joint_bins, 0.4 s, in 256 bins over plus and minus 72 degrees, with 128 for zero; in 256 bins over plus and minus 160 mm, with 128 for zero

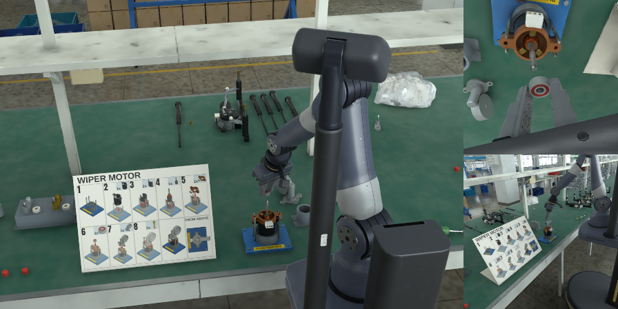R joints -26 23 111 -1 26 1, 430 179 208, 31 14 -94, -43 90 0, 23. Torso joints 571. Base. Camera -940 446 1200, 84 -10 -53, -13 -99 -2

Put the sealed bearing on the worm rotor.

128 130 129 129 125 127 1 128 128 128 128
